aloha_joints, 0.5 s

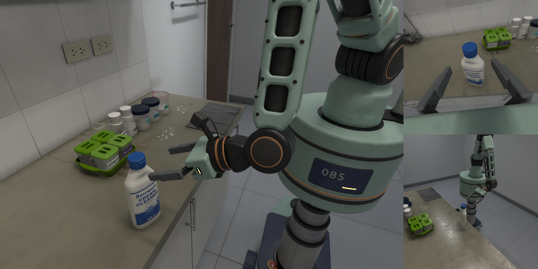R joints 37 44 14 123 68 -69 158, 434 -392 219, 3 -91 -41, -100 -5 4, 80. Torso joints 246. Camera 776 -162 537, -79 -33 -52, -39 92 0
[0.643, 0.760, 0.251, 2.143, 1.188, -1.201, 2.766, 1.00, 0.246]

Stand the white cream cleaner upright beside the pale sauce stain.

[0.700, 0.755, 0.300, 2.136, 1.164, -1.232, 2.781, 1.00, 0.245]
